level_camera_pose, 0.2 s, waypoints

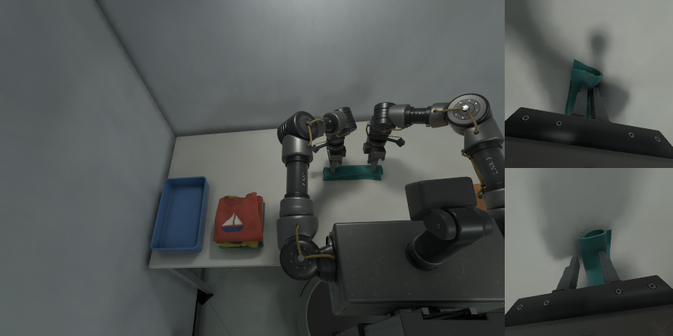R 366 1037 662, 0 98 -20, -4 -20 -98, 36. L 205 1047 663, -1 97 -24, 3 24 97, 8. Base. Camera 1074, -12 83 55, 99 14 0
R592759416500598480496480402036 L551762416499597476503524597008 B500500500

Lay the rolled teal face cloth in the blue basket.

R591763415500598480496480402033 L551762416499597476503524597005
